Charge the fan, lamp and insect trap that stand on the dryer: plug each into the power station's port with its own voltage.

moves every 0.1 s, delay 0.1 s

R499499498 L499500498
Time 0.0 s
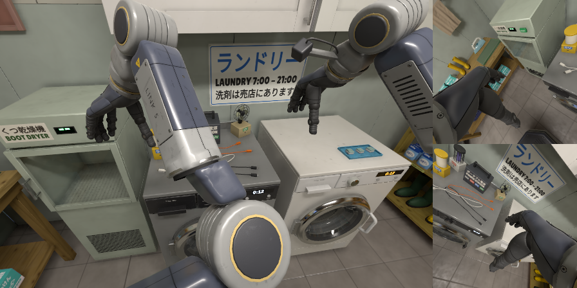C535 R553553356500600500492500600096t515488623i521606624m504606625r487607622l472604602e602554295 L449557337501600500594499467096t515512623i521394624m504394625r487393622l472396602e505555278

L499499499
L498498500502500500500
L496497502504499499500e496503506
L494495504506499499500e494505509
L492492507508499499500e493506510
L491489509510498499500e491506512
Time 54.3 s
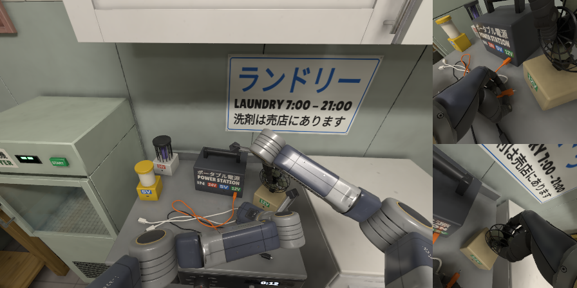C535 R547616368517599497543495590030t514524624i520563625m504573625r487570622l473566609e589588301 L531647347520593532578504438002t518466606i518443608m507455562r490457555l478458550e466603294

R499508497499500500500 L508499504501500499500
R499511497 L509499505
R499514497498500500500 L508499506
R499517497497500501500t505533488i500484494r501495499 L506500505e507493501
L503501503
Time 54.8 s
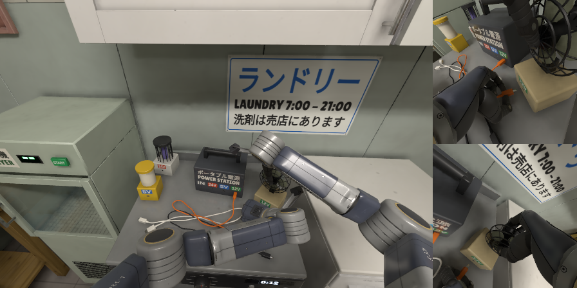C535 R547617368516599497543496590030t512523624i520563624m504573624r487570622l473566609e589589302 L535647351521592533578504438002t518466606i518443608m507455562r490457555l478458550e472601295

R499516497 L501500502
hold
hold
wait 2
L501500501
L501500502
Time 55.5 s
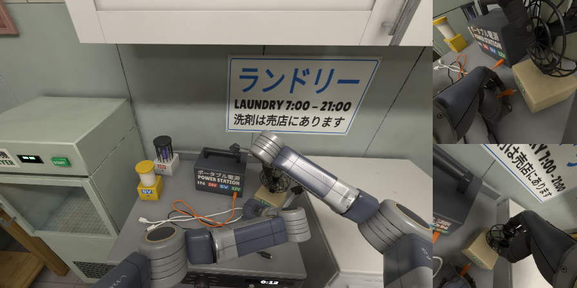C535 R547617368516599497543496590030t512524623i520563624m504574624r487571622l473566609e589589302 L536647351521592533578504438002t518466606i518443608m507455562r490457555l478458550e472600295

hold
hold
hold
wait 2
L501501500500498500500
R499514497 L503501499500496500500
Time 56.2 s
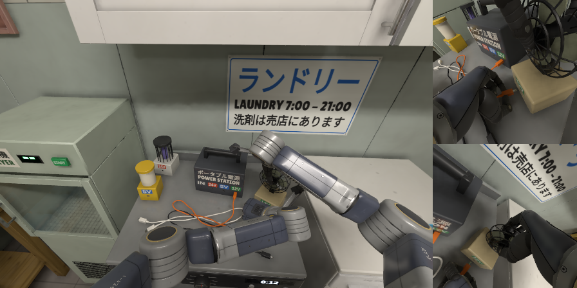C535 R547617368516599496543496590030t512524623i520563624m504574624r487571622l473566609e589589302 L536647351521592533579504439002t518466606i518443608m507455562r490457555l478458550e473600295

R499513497 L504500498500496500500
R499512498 L503500498500496500500
hold
hold
hold
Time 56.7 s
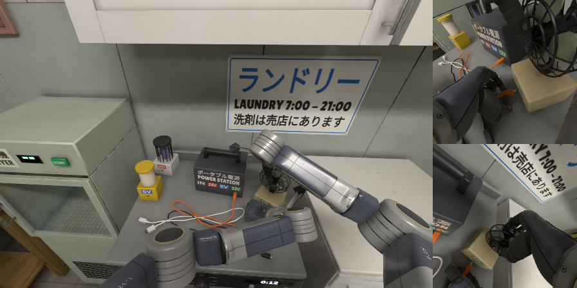C535 R547617368516599496543496590030t513524624i520563624m504574624r487571622l473566609e589589302 L537647350519592534582504443002t518466606i518443608m507455562r490457555l478458550e476599293

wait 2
L501500501500499500500
L503500503
L503500503500499499500
L502500503
R498513497 L502500503
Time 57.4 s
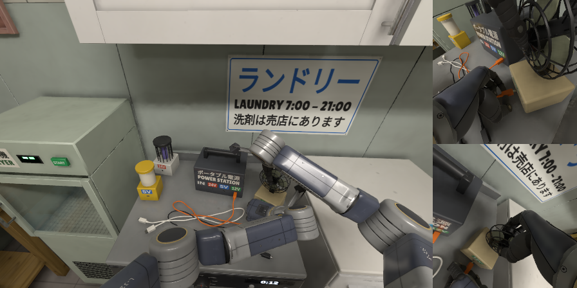C535 R547617368516599496543496590030t513524624i520563624m504574624r487571622l473566609e589589302 L538647352519592534583504444002t518466606i518443608m507455562r490457555l478458550e478598293

R497513496 L503499503501500500500
R496513495 L503499503
R495513495498499501500 L503500504t502490495i502511493r500500501
R494513494r501495499 L503500504t503488494i503512492
R494513494497499501500 L503499503t503487493i503513491
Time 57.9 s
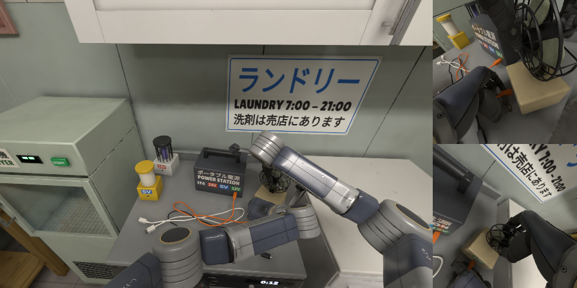C535 R547617367516599497543496590030t512525623i520564625m504575625r487572622l473566609e589589302 L539647353519592535583504444002t517466606i518443608m507455562r490457556l478458550e480597292

R494513494 Lt503485492i503515490
L502498502t504483491i504516489
Rr500495499 Li504517488
Lt503482490
hold
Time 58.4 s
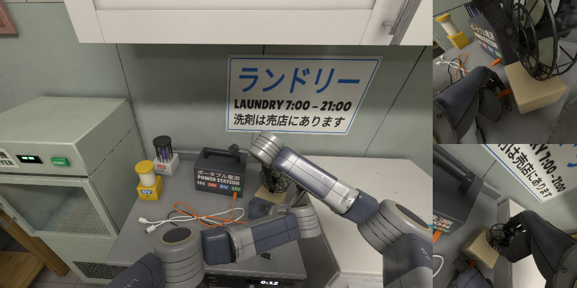C535 R546617367516599497543496590030t512526623i520565625m504576625r487574622l473566609e588589302 L540647353519592535583504444001t517465606i518443608m507455562r490457556l478458550e480596292

hold
R495513495 L502499503501502499500
L502499504501504499500
L503499504501505500500
L503499504500504500500
hold
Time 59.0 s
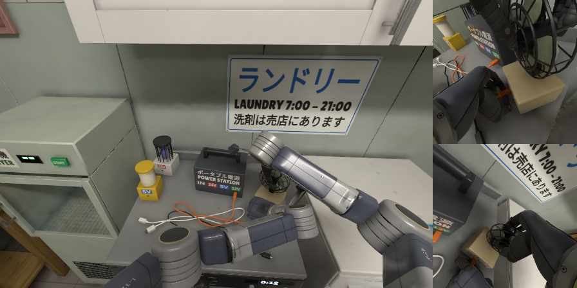C535 R546617367517599497543496590030t512527623i520566625m504577625r487574622l473566609e589589302 L540648354521592534580504440001t517465606i518443608m507455562r490457556l478458550e479597293

hold
R496512495t506528491i500482495r501495499 Lt504483490i504516489
R499510497498500501500t503514497i500491498m500494499r500498500 L501499501t502492496i502509495
R501507500499500500500t500499500i499500500m500499500r499500500 L499500500t500501500i500501500
R501504500t500499500i500502500m500502500r500502500l500502500 L499500500500500500500t500502500i500498500
R500501499t500498500i500503500m500503500r500503500l500504500 Lt500503500i500497500
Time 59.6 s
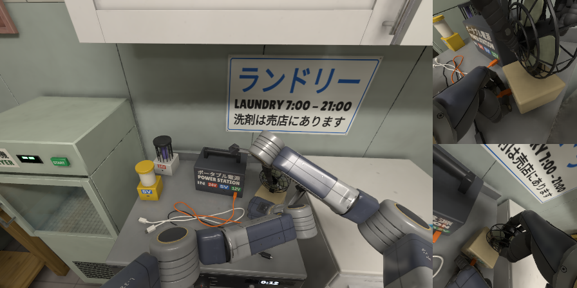C535 R547617367517598496543496590033t512524623i520567625m504577625r487575622l473566609e589589301 L540648354522591534580504440003t517466606i518442608m507455562r490457556l478458550e478597292

R499496497500500500500t500498500i500504500m500504500r500504500l500505500 Lt500504500i500496500
R497493497501500500500t501489500i500512500m500508500r500508500l500514500e501496501 Lt500506501i499493500m500501503r500501502l500501502
Rt502481500i500523499m500516500r500515500l499521500e501495501 Lt500504500m500501506r500503504l500501503
R498498498t502480501i500522500m500516500r501515500l500521498 Lm500500507r500502506l501502506
Rt502487501i500513500m500509500r501509499 Lm500500506r500501504l500501503
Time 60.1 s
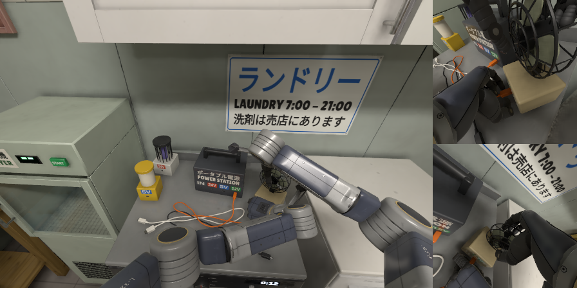C535 R546616366517599497543496590069t513507624i520589625m504593625r487590622l472590609e589588302 L540648353521592534580504440012t517472606i517434608m507456568r490460560l478459554e478597292

Rm500501500 Lm500500506
Rm500496500 Lr500500502l500500502
hold
Lr500500502
Lr500500502l500500502
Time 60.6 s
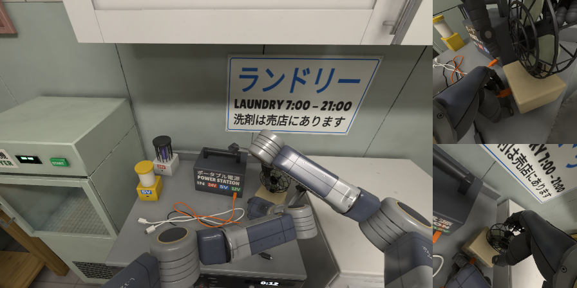C535 R546616366517599496543496590077t515501625i520593625m504592625r488593621l473592608e589588301 L540648353521592534580504440013t517473606i517434608m507456574r490460565l478460559e478597292

Lr500500502
Lr500500502
Ll501501501
R499500499 L498499498
Lm500500501
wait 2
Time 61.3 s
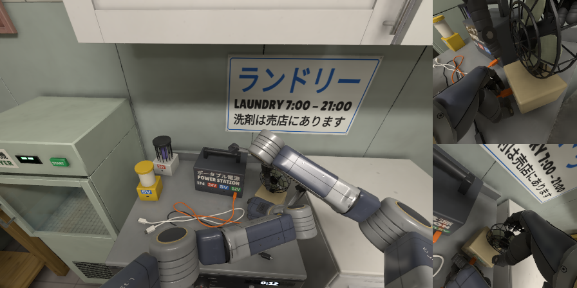C535 R546616367517599496543496590077t515501625i520593625m504592625r488593621l473592608e589588301 L540648353521592534580504440013t517473606i517434608m507456574r490460566l479461560e478598292

R500493499 L499498498
R500487500 L499496497
R499480500 L498493497
R499475500 L497491497
R500473500 L497491497
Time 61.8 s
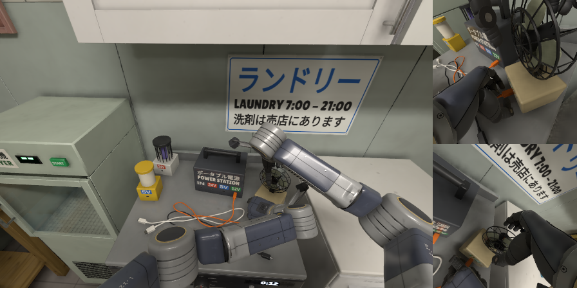C535 R546609367517599497543496590077t515501625i520593625m504592625r488593621l473592608e588584303 L539646352521592534580504440013t517473606i517434608m507456574r490460566l479461560e477597293

R500472500 L497491496
R499472500e498483506 L495488494
R499474502501499501500e500484504 L493484492
R497481507504495505500 L488481492499502501500
R494488510506492508500 L484479493498504502500e480497510
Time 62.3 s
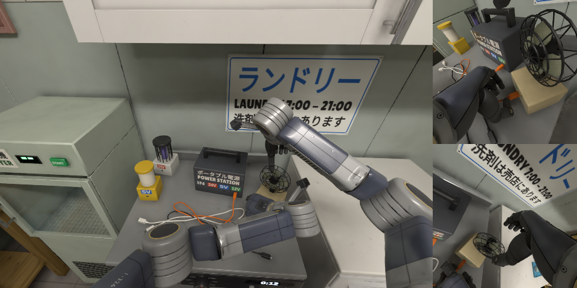C535 R546595370512599501539495592077t515501625i520593625m504592625r488593621l473592608e588577305 L535637349521592533578504438013t517473606i517434608m507456574r490460566l479461560e472597295

R485492505506491511500 L480483498497507502500e475497511
R476493498505491513500 L478487504497509503500
R470490490503494513500 L476489506496510503500
R468488484501498510500 L477491505496510503500
R475490485500500507500 L483493504497508502500
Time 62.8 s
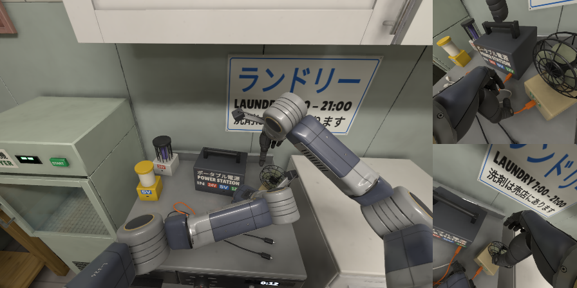C535 R533591368492599507530496595077t515501625i520593625m504592625r488593621l473592608e587581305 L525631351521595524568503427013t517473606i517434608m507456574r490460566l479461560e458597300

R484493489499500504500 L490496502499504501500
R493496494 L496498501500502501500
R498498497
hold
hold
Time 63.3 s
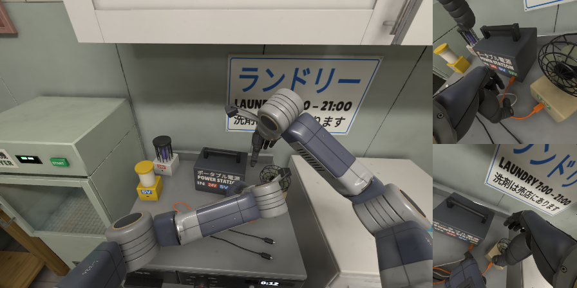C535 R529589365488599506530498595077t515501625i520593625m504592625r488593621l473592608e585581306 L523630352520595522564504424013t517473606i517434608m507456574r490460566l479461560e455597300

hold
Rt500499500i500502500m500494499r500498500
Rt500495500i498506500m501474491r500484497l500494502
Rt500490499i496510499m501460473r501456480l503468499
Rt500489499i495509499m502461460r502451456l507448478
Rt501492499i497506499m503478461r501468452l506456454
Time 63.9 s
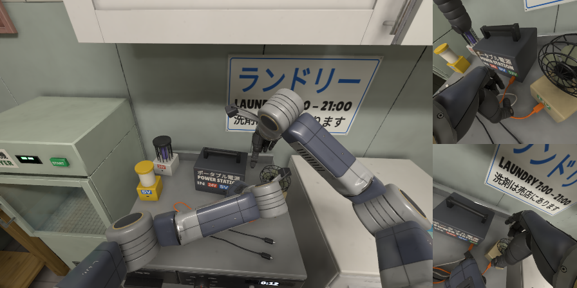C535 R529589365488599506530498595071t515492624i517603624m505551599r489550601l476558606e585581306 L523630352521595522564504424013t517473606i517434608m507456574r490460566l479461560e455597300

Rm502492480r501490467l503480456
Rm500498490l499500476
Rt500499500m500500496r501500496l499503492
Rm500500497l500501496
Rr500500498l501500498 Lt500502504i499496506m499500504r500500501
